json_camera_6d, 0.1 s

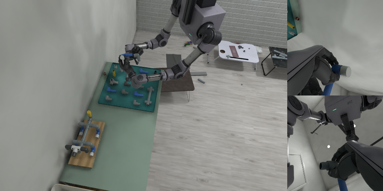R -41 -302 1434, -4 48 -88, 69 -62 -37, 27, tips 15 23 125, 22 63 125, 5 67 125, -12 43 56, -28 40 50. L -155 -290 1428, -11 -93 -35, 70 18 -69, 26, tips 11 -27 123, 22 -67 126, 5 -71 127, -12 -43 55, -28 -41 50. Base. Camera 1428, 3 -57 -82
{"right": {"position": [-0.041, -0.302, 1.434], "rotation": [0.722, 0.622, 0.304, 0.691, -0.621, -0.371], "gripper": 0.027, "thumb": [0.015, 0.023, 0.125], "index": [0.022, 0.063, 0.125], "middle": [0.005, 0.067, 0.125], "ring": [-0.012, 0.043, 0.056], "little": [-0.028, 0.040, 0.050]}, "left": {"position": [-0.155, -0.290, 1.428], "rotation": [-0.707, 0.325, -0.629, 0.698, 0.179, -0.693], "gripper": 0.026, "thumb": [0.011, -0.027, 0.123], "index": [0.022, -0.067, 0.126], "middle": [0.005, -0.071, 0.127], "ring": [-0.012, -0.043, 0.055], "little": [-0.028, -0.041, 0.050]}, "base": [0.000, 0.000, 0.000]}

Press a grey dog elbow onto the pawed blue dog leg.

{"right": {"position": [-0.042, -0.305, 1.432], "rotation": [0.720, 0.630, 0.289, 0.692, -0.626, -0.359], "gripper": 0.012, "thumb": [0.017, 0.045, 0.119], "index": [0.021, 0.053, 0.122], "middle": [0.005, 0.057, 0.121], "ring": [-0.012, 0.042, 0.056], "little": [-0.028, 0.040, 0.050]}, "left": {"position": [-0.155, -0.290, 1.428], "rotation": [-0.707, 0.324, -0.629, 0.698, 0.178, -0.693], "gripper": 0.011, "thumb": [0.014, -0.047, 0.118], "index": [0.022, -0.058, 0.123], "middle": [0.005, -0.060, 0.123], "ring": [-0.012, -0.043, 0.055], "little": [-0.028, -0.041, 0.050]}, "base": [0.000, 0.000, 0.000]}
